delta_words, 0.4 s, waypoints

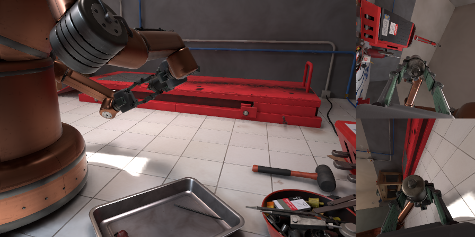R -60 170 1006, -28 34 90, 43 88 -20, 54. L -112 201 1030, 80 -48 -37, -43 -88 20, 56. Camera 535, 0 31 95, 100 -1 0

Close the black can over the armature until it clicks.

R left 1 up 1 away 1 tipaway 0 close 9 L right 0 open 29
